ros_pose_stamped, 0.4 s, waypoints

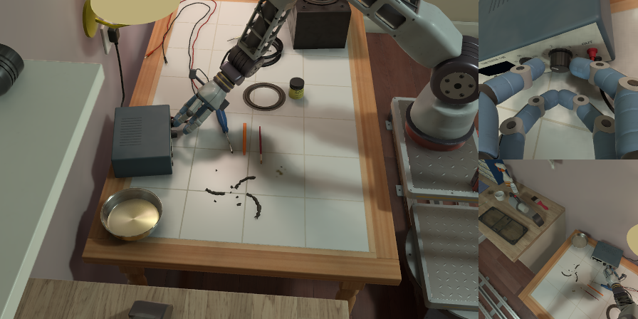R 981 -3 43, 65 50 -57, 22 -84 -49, 23, tips 19 -20 146, 18 19 146, -18 5 146, -18 -5 146. Base. Camera 753 1064 1088, 4 -67 -74, -100 -8 1
pose: {position: {x: 0.9809, y: -0.0028, z: 0.0427}, orientation: {x: -0.886, y: -0.004, z: -0.371, w: 0.280}}
gripper: {position: 0.0229}
thumb: {thumb_x: 0.0186, thumb_y: -0.0199, thumb_z: 0.1465}
index: {index_x: 0.0184, index_y: 0.0189, index_z: 0.1460}
middle: {middle_x: -0.0184, middle_y: 0.0050, middle_z: 0.1463}
ring: {ring_x: -0.0184, ring_y: -0.0050, ring_z: 0.1463}
base: {forward: 0.0000, left: 0.0000, turn_left: 0.000}

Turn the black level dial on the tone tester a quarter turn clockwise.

pose: {position: {x: 0.9651, y: -0.0120, z: 0.0600}, orientation: {x: -0.899, y: -0.032, z: -0.378, w: 0.221}}
gripper: {position: 0.0398}
thumb: {thumb_x: 0.0186, thumb_y: -0.0259, thumb_z: 0.1465}
index: {index_x: 0.0184, index_y: 0.0305, index_z: 0.1473}
middle: {middle_x: -0.0184, middle_y: 0.0260, middle_z: 0.1463}
ring: {ring_x: -0.0184, ring_y: -0.0260, ring_z: 0.1463}
base: {forward: 0.0000, left: 0.0002, turn_left: 0.000}
